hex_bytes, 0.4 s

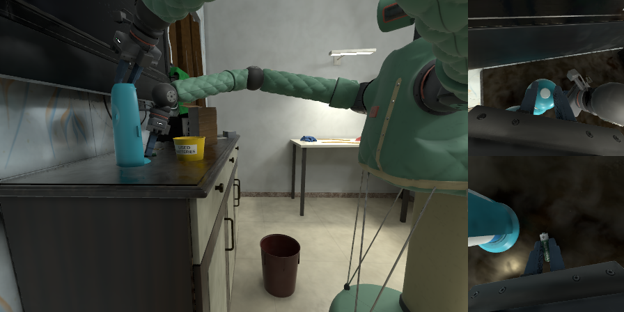R -306 110 732, -29 94 -17, -49 0 87, 12. L -310 -114 626, -60 72 34, 49 0 87, 28. Base. Camera 1077, 0 17 98, 100 2 0

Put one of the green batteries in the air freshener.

5F08826E27438129EDFFF801802800800800800BD9800800800
